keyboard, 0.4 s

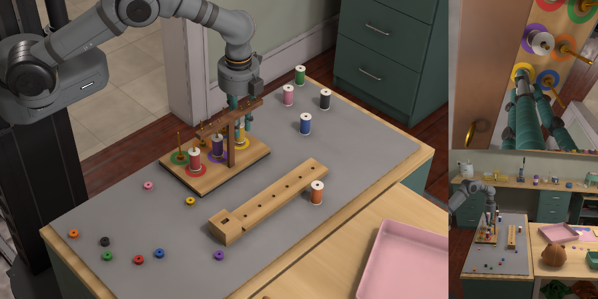R 17 1052 1247, 1 100 0, -98 1 -21, 27. Camera 1136, -1 67 74, 100 2 0

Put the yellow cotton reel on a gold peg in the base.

> r1 z10
